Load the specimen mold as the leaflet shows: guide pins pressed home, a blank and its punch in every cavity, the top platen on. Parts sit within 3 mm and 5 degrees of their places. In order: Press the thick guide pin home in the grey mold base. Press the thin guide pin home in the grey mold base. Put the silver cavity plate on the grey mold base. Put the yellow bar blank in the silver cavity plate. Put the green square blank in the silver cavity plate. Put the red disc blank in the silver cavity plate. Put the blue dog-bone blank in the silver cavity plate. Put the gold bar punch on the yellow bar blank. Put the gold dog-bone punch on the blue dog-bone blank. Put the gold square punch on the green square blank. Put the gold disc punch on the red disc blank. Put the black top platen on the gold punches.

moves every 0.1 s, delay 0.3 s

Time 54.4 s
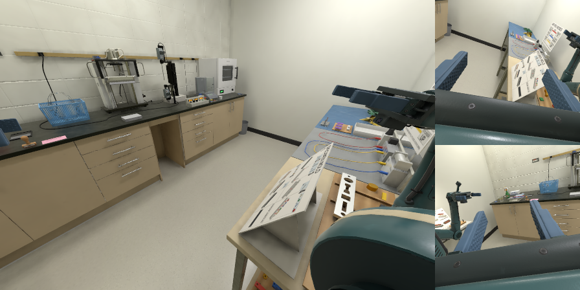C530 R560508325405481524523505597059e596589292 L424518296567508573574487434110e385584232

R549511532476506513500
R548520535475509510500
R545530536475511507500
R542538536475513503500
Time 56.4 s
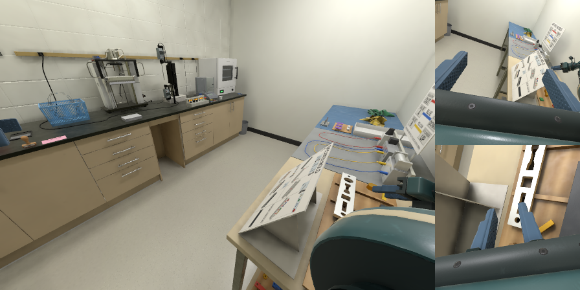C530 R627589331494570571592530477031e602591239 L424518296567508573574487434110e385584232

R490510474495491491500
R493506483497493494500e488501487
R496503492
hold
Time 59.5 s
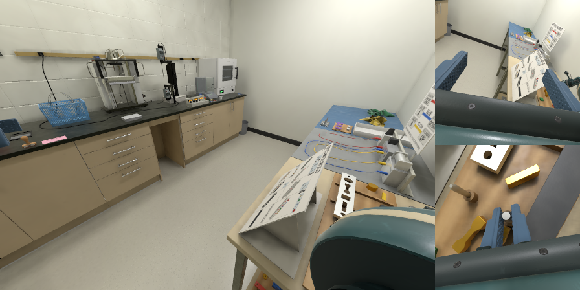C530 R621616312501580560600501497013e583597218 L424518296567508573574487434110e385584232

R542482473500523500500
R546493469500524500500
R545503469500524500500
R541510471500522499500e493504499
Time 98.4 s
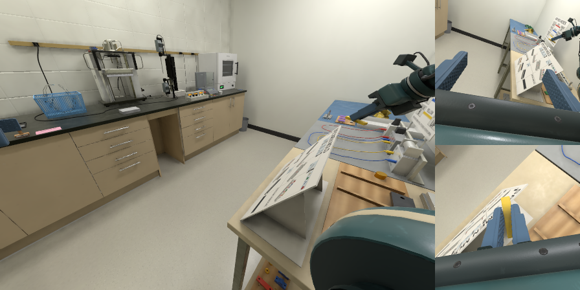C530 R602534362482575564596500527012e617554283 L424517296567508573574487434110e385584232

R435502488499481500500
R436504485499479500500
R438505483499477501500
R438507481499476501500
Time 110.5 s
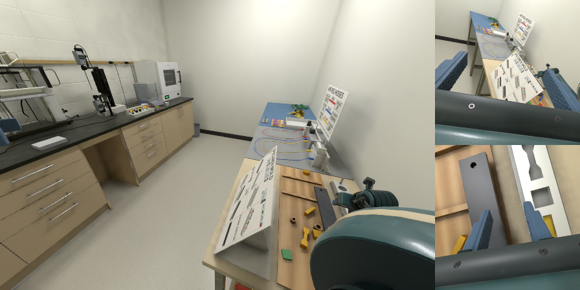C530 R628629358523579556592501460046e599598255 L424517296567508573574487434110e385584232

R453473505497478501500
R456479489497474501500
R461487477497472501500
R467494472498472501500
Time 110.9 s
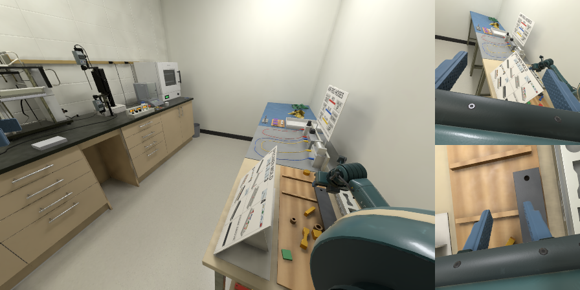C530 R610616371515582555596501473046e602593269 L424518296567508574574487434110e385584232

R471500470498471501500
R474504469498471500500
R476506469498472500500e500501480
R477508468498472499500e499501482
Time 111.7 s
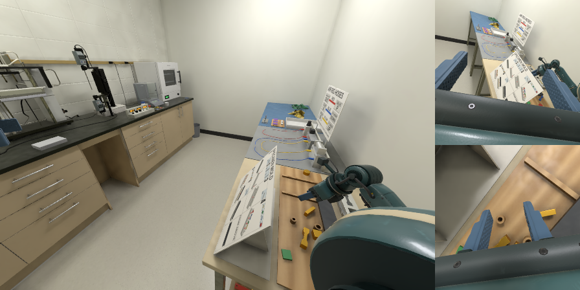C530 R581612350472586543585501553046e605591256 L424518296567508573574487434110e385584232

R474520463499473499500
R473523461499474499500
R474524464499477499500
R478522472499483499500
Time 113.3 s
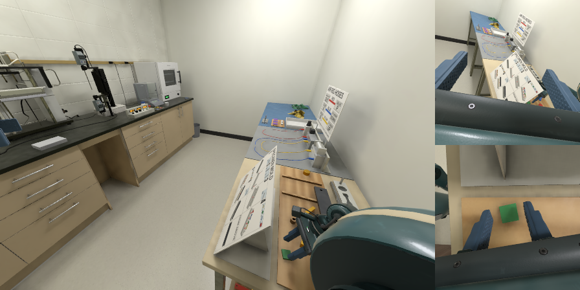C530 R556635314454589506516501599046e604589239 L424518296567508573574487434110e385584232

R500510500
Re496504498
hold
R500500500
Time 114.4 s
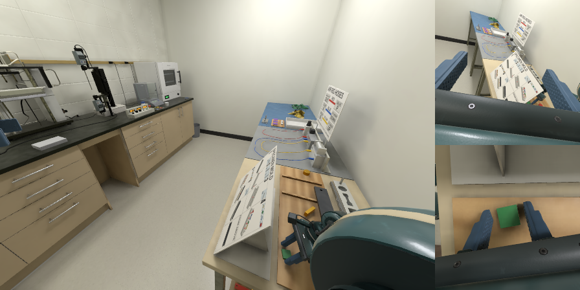C530 R555642314455589506516501599046e602591239 L424518296567508573574487434110e385584232

R500500500500500500480
hold
hold
hold
hold
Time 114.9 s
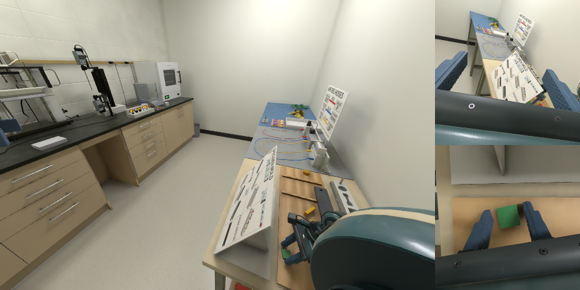C530 R555642314455589506516501599041e602591239 L424518296567508573574487434110e385584232

hold
R500495500500501500500
R501487500500503500500
R507481503500508500500
R517476509500515500500
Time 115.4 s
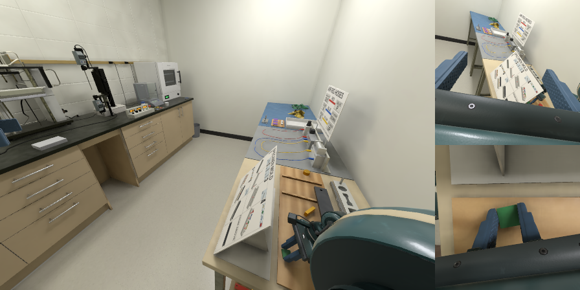C530 R555642314455589506516501599029e602591239 L424518296567508573574487434110e385584232

R528477515500521500500
R540482520500525500500
R547489522500527500500
R549494522500527500500
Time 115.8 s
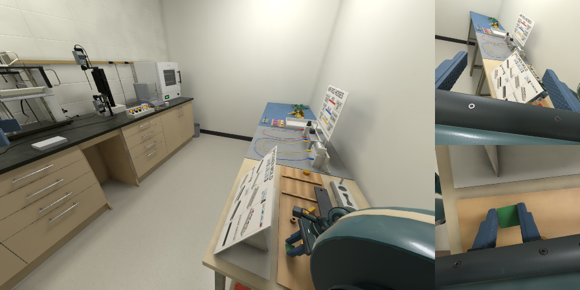C530 R559634316456589512529501596029e602590237 L424518296567508573574487434110e385584232

R549497523500527500500
R550499524500527500500e498507509
R551500524500527499500
R551501523500528499500
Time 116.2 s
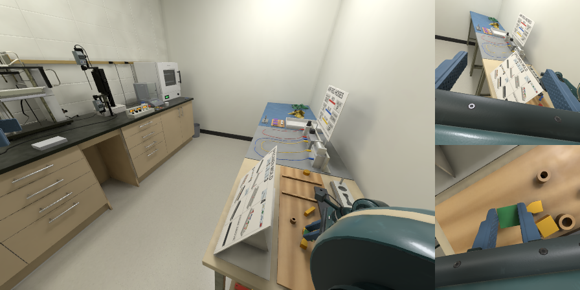C530 R578628325464589528564502577029e602590236 L424518296567508573574487434110e385584232

R550500522500527499500
R551500522500527499500
R551501522500528499500
R550501522500527499500e502501524
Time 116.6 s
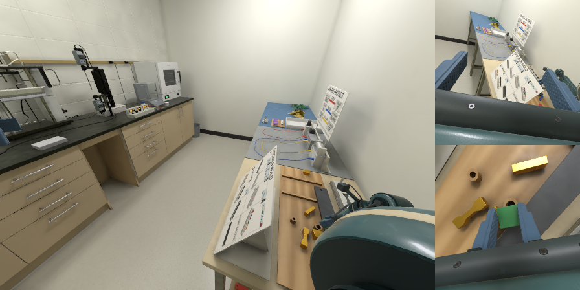C530 R600628336478589540590502544029e602592241 L424517296567508573574487434110e385584232

R550501522500527499500e503500527
R548502520500526499500e504497527
R542504517500522499500e504496525
R534505514500519499500e503496522
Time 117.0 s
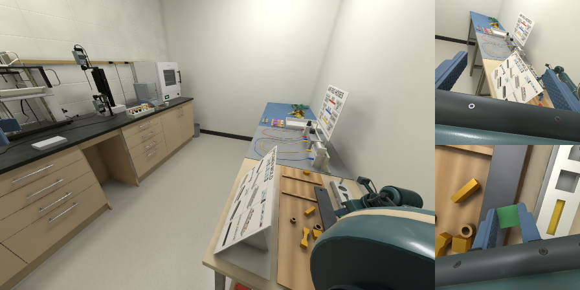C530 R623628346496589545600502504029e603592250 L424518296567508573574487434110e385584232

R524507510500514499500e501498516
R513510506500507499500
R504510502500502499500
hold
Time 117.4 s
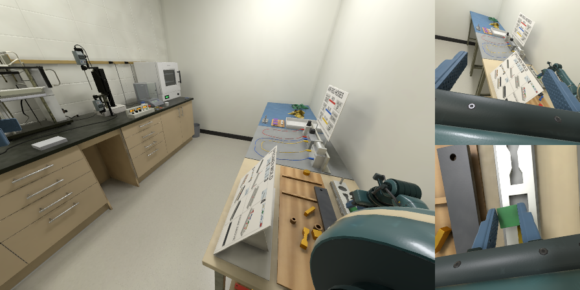C530 R642630353512589543595502469029e605591261 L424517296567508573574487434110e385584232

hold
hold
R500501500
R501503500500500499500
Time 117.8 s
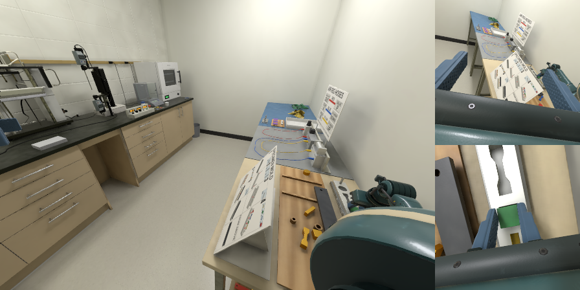C530 R645633355516589543593501463029e605591264 L424517296567508573574487434110e385584232

R501505500
R501505500
R500504501
R500503500
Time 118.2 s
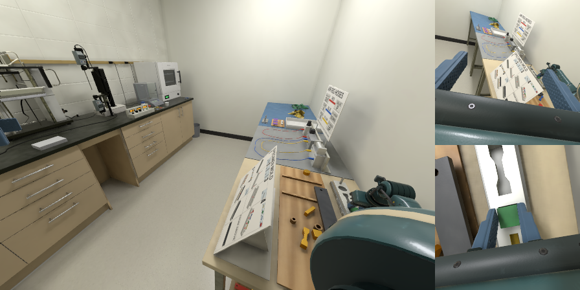C530 R646634355516589542593501463029e605591264 L424517296567508573574487434110e385584232

R500503500
R500504500
hold
R500503500
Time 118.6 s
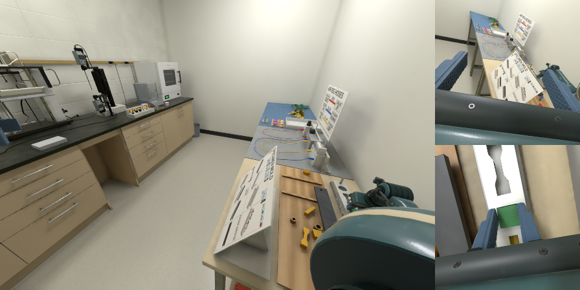C530 R646636355516589543593501463029e604591264 L424517296567508573574487434110e385584232

R500501500500500500500
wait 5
R500501500500500501523
hold
hold
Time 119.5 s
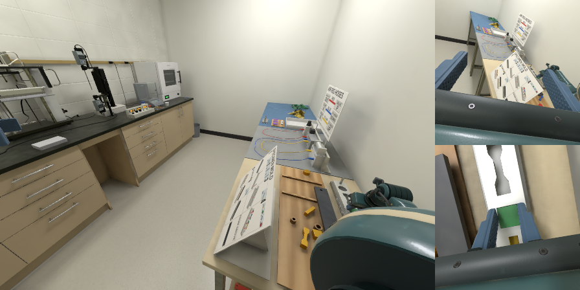C530 R646636355517589543593500463029e604592264 L424517296567508573574487434110e385584232

hold
R501500500
hold
hold
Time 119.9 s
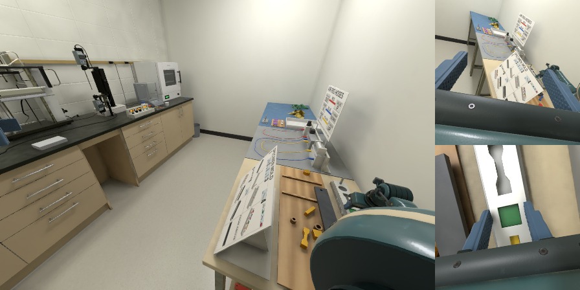C530 R646636355516589543593501463051e604592264 L424517296567508573574487434110e385584232

R500494500
R499486499501498499500
R490480492502494498500
R477480481503488499500
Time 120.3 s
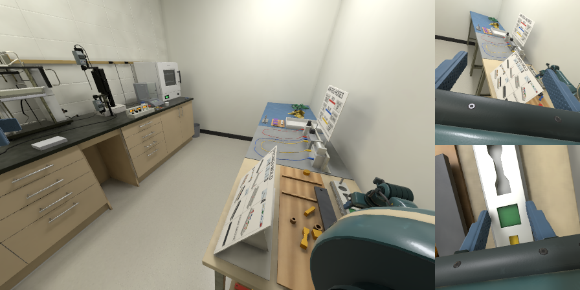C530 R646636355516589543593501463052e604591264 L424517296567508573574487434110e385584232

R465483471505484499500
R457490465507481499500
R453495462507480500500e478511448
R451497460507479500500e474508449
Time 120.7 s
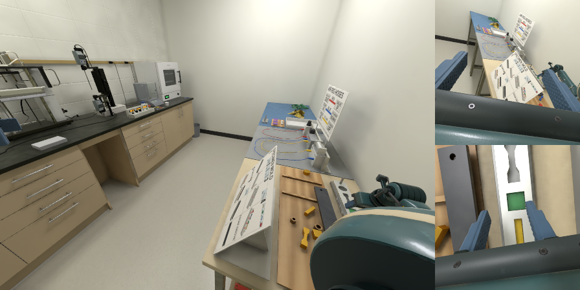C530 R638627349512587548597500476052e604592256 L424517296567508573574487434110e385584232

R451498461507479500500
R450500461506480501500
R450500460506480502500
R450500459506479503500
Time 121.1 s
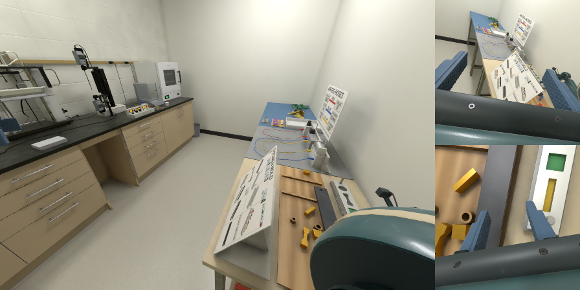C530 R618625332497581558600500506052e596596233 L424517296567508573574487434110e385584232

R451502460506479503500e466492463
R452505461506480504500e458499471
R457508466505482504500e458503480
R464511472504485503500e471497484
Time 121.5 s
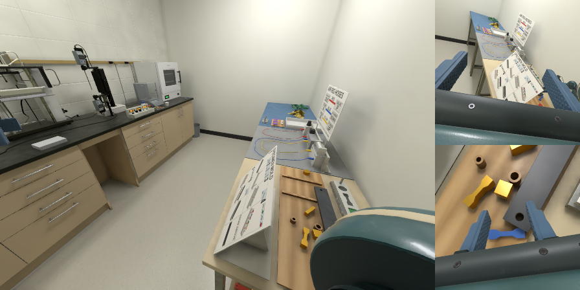C530 R596625314477575561593500536052e583593213 L424517296567508573574487434110e385584232

R475514481503488503500e486492487
R486514489502492503500e498492493
R493511494501495502500e503494496
hold
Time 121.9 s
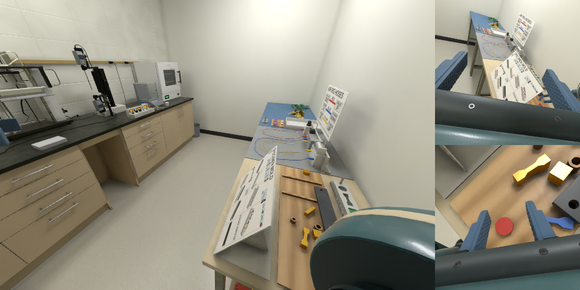C530 R579628300459570559582500557052e566592202 L424517296567508573574487434110e385584232

hold
R500501500
R500506500
R500512501
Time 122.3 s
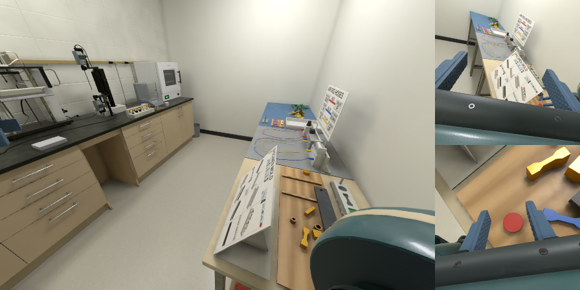C530 R576632298454568557578501562052e566590200 L424518296567508573574487434110e385584232

R501515501501500500500e501501500
R501515500e502499500
R501513499
R500509500
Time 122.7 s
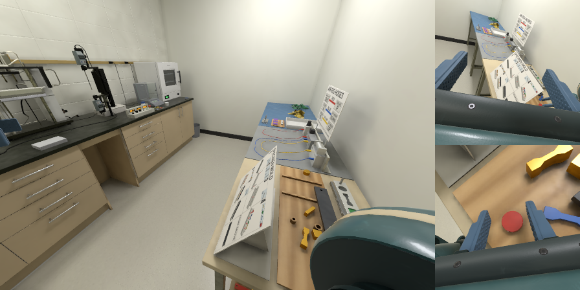C530 R576635298454567557578501562052e566591201 L424518296567508573574487434110e385584232

hold
hold
hold
R500501500500501500480
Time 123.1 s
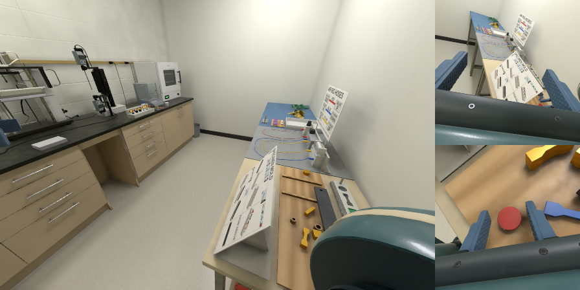C530 R577641298454567558578500562052e566591201 L424518296567508573574487434110e385584232

hold
R500500500
hold
hold
hold
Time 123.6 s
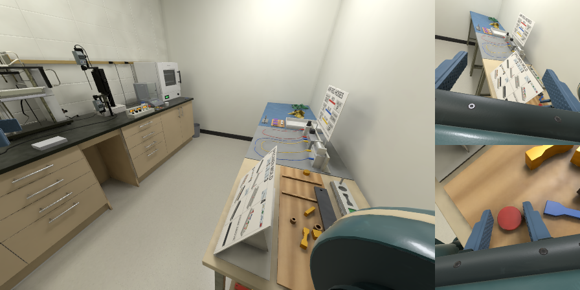C530 R577641298454567558579500562039e565591201 L424518296567508573574487434110e385584232

R502496501
R504488503
R511481510500502500500
R522475519500505500500
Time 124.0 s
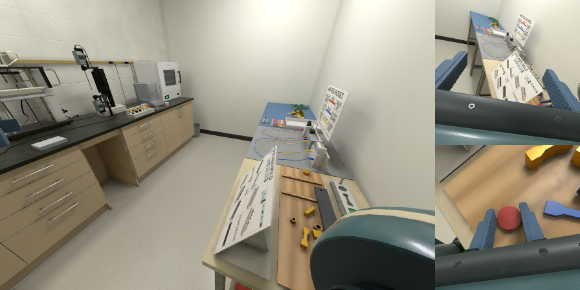C530 R577641298454567558579500561034e565591201 L424518296567508573574487434110e385584232

R530472526500508500500
R536470532500511500500
R538469537500514500500
R539470538500515500500e530504526
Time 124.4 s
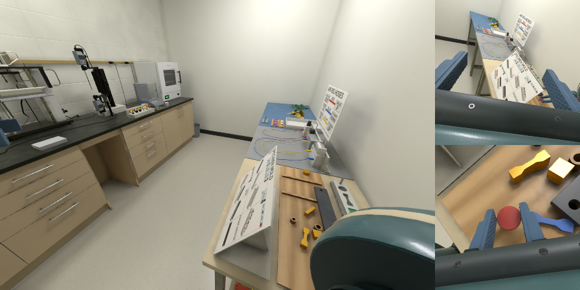C530 R584631304457567560582500557034e571590203 L424518296567508573574487434110e385584232

R539472540501515500500e529504530
R540473542501516499500e529501532
R540476542500517499500
R539480542500518500500
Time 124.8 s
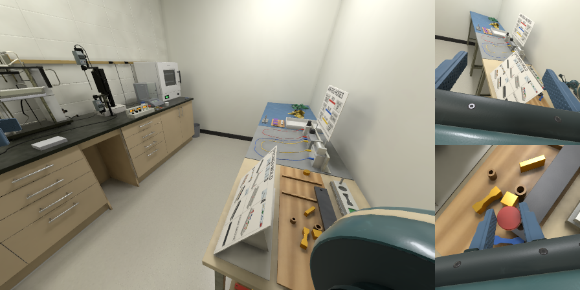C530 R601618320470568567592501540034e585591213 L424517296567508573574487434110e385584232

R540482544501519500500
R540486545500520499500
R540491547500522499500
R540496547500524499500
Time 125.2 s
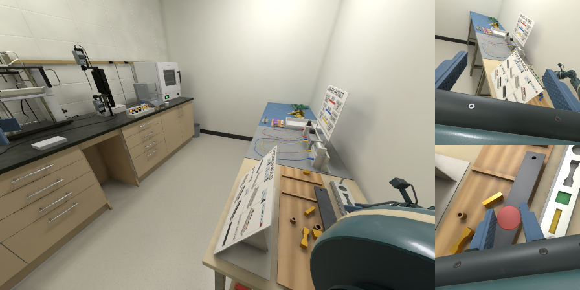C530 R618608339489567573599501515034e598590228 L424517296567508573574487434110e385584232

R540501546500525500500
R540507545500525500500
R539515545500525499500
R536523543500524499500
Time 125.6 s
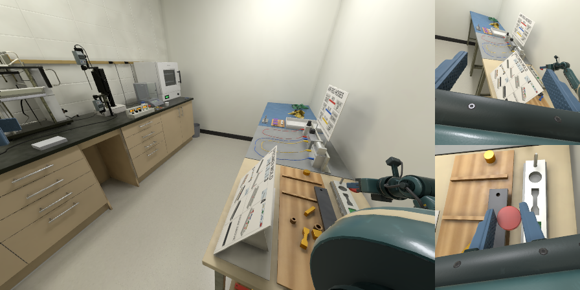C530 R636604360514567573598501481034e607588248 L424517296567508573574487434110e385584232

R532529538500521499500
R526534533500518499500
R519536523499513499500e492487539
R509536511499507499500e497488522
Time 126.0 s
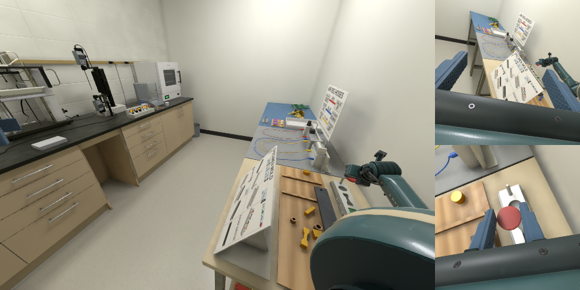C530 R653611380539567563585501447034e608584272 L424517296567508574574487434110e385584232

R503533502e499494510
R500526499e498500505
R499517500e496502503
Re497502501
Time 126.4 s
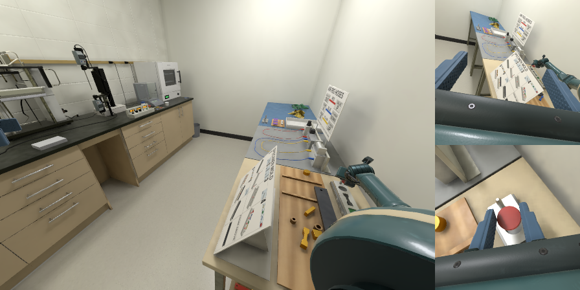C530 R660626389549567555574500433034e605579289 L424517296567508574574487434110e385584232

hold
hold
R500501499
R500502499
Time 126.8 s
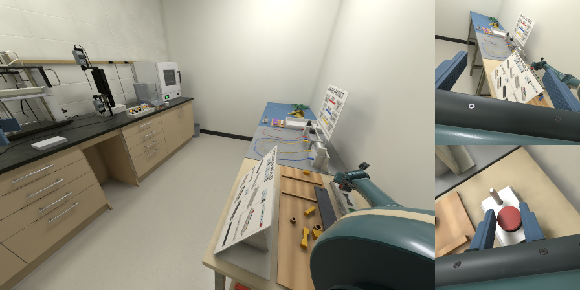C530 R660632389549567555575500433034e604579290 L424517296567508573574487434110e385584232

R500503500
R500504500
R500504500
R500504499
R500504500
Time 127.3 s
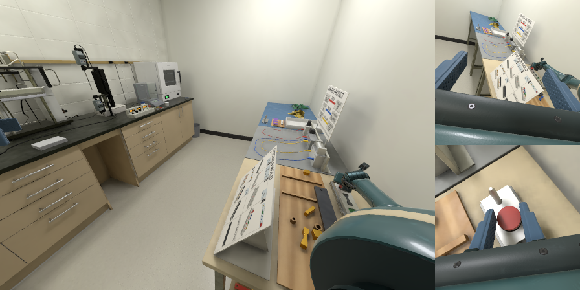C530 R660632388549567555575500434034e604580291 L424517296567508573574487434110e385584232

R500505500
R500505500
R500503500
hold
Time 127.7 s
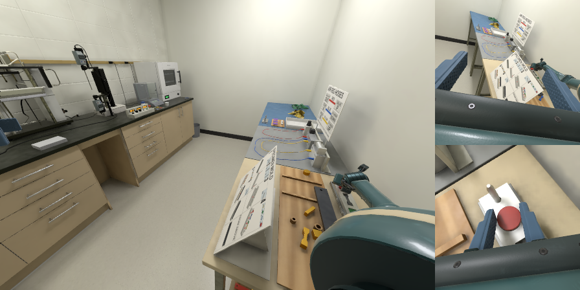C530 R660634388549567555575500433034e603580291 L424517296567508573574487434110e385584232

hold
R500501500499500501511
hold
R500501500500500500500
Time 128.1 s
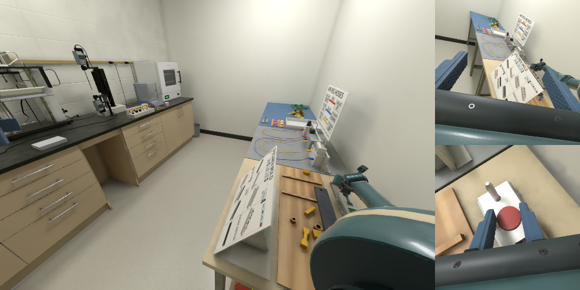C530 R660635388549567555575500433034e603581292 L424517296567508573574487434110e385584232

hold
hold
hold
R500500500
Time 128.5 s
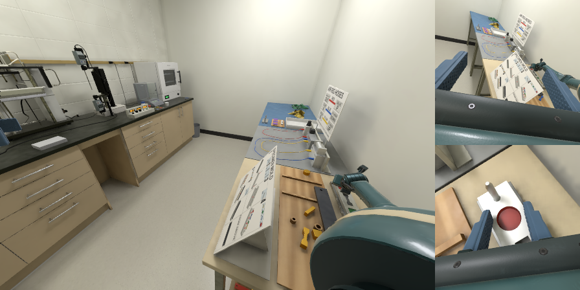C530 R660635388549568555575500434045e603580292 L424517296567508573574487434110e385584232

R499493498500501500500
R497485494499502501500
R488484483497504503500
R476490469495507505500
R467495459494509507500
R462497453493511508500
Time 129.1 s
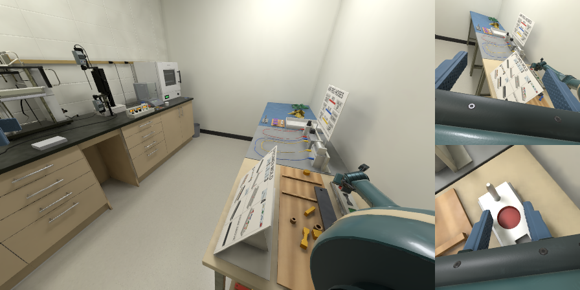C530 R659632387549568554574500432045e605580289 L424517296567508573574487434110e385584232

R460500451492511509500
R459501451493511510500
R459502452493511510500
R459503452493511510500
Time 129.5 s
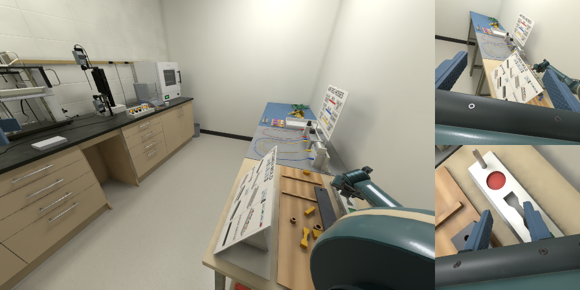C530 R645629370548577541565501424045e610582273 L424517296567508573574487434110e385584232

R458503452494511511500
R458502452494511511500e497503473
R457502452494511511500e500497473
R457502453495511511500e500496473
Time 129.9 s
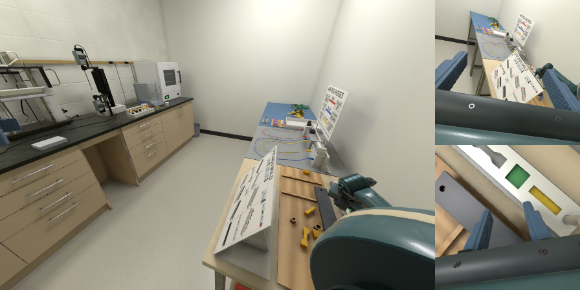C530 R627630348542587525551501414045e608587259 L424517296567508573574487434110e385584232

R459503454496511512500e494501472
R460504456496510512500
R464505462497509510500
R471505470497507508500
